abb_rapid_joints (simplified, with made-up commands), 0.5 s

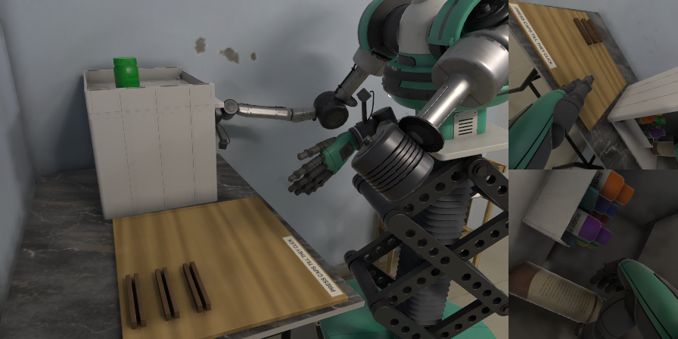R joints 31 21 -14 80 52 -14 -109, 728 -249 842, 92 -36 -17, 37 93 6, 63, tips 15 7 125, 21 85 126, 4 86 125, -13 86 122, -27 89 109. L joints 61 26 -111 134 -22 -114 -154, 352 -4 836, 80 -56 -24, -42 -79 44, 30, tips 56 -104 75, 27 -144 97, 4 -153 102, -17 -144 98, -40 -123 85. Torso joints 203. Base. Camera 529 879 1146, -8 -93 -37, -100 8 1
T_ROB_R: MoveAbsJ [31.2,21.0,-13.8,80.5,52.2,-14.2,-108.9], v10, fine, tool0;
T_ROB_R: g_MoveTo 63.4;
T_ROB_R: Set_thumb [15.5,7.2,124.6];
T_ROB_R: Set_index [21.1,85.3,125.7];
T_ROB_R: Set_middle [4.0,85.9,125.2];
T_ROB_R: Set_ring [-12.6,86.0,121.9];
T_ROB_R: Set_little [-27.3,88.6,109.1];
T_ROB_L: MoveAbsJ [60.6,25.9,-110.8,133.9,-22.2,-114.0,-154.3], v10, fine, tool0;
T_ROB_L: g_MoveTo 29.9;
T_ROB_L: Set_thumb [55.8,-103.8,74.5];
T_ROB_L: Set_index [26.8,-144.0,96.8];
T_ROB_L: Set_middle [4.1,-153.5,102.1];
T_ROB_L: Set_ring [-17.2,-144.3,97.7];
T_ROB_L: Set_little [-40.3,-123.2,84.8];
Set_torso [202.5];
Set_base [0.0,0.0,0.0];

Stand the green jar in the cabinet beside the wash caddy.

T_ROB_R: MoveAbsJ [12.7,24.3,-4.1,100.9,49.7,-17.9,-105.7], v200, fine, tool0;
T_ROB_R: g_MoveTo 63.9;
T_ROB_R: Set_thumb [15.4,7.4,124.7];
T_ROB_R: Set_index [21.0,85.3,125.6];
T_ROB_R: Set_middle [4.0,85.3,125.2];
T_ROB_R: Set_ring [-12.6,86.2,121.9];
T_ROB_R: Set_little [-27.4,88.5,109.2];
T_ROB_L: MoveAbsJ [60.6,26.0,-110.8,133.8,-22.2,-113.9,-154.2], v10, fine, tool0;
T_ROB_L: g_MoveTo 29.8;
T_ROB_L: Set_thumb [55.8,-103.9,74.5];
T_ROB_L: Set_index [26.8,-143.5,97.2];
T_ROB_L: Set_middle [4.0,-153.4,102.2];
T_ROB_L: Set_ring [-17.1,-143.9,98.3];
T_ROB_L: Set_little [-40.2,-122.7,85.3];
Set_base [0.1,-0.1,0.0];
